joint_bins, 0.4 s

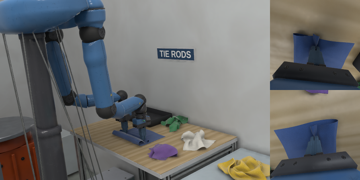R joints -22 0 89 0 -89 -67, 407 -84 879, 0 0 -100, -100 2 0, 2. L joints -20 0 89 0 -89 -71, 411 98 879, 0 0 -100, 100 -1 0, 2. Torso joints 845. Base. Camera -632 -1452 1544, 58 78 -22, 79 -61 -9

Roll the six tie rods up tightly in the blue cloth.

129 128 128 128 128 127 22 128 128 128 128 128 128 22 128 128 128 128
